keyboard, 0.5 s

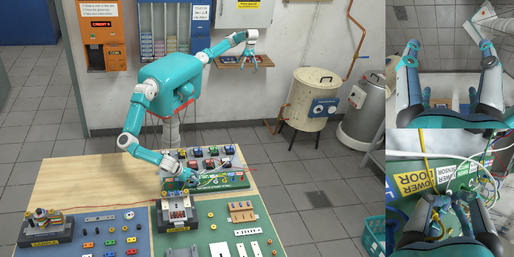R 71 1219 1140, 71 70 11, 60 -51 -61, 6, tips 0 -6 119, 14 0 121, 0 13 121, -6 0 121. L 414 903 1945, 0 100 0, -59 0 -81, 126, tips 0 73 123, 73 0 123, 0 -73 123, -73 0 123. Base. Camera 1267, 3 60 80, 100 -4 0

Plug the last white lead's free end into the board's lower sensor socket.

R> a20 r46 s2 i1 e1 z24 thumb 0 -4 2 index 6 0 2 middle 0 5 2 ring -10 0 2
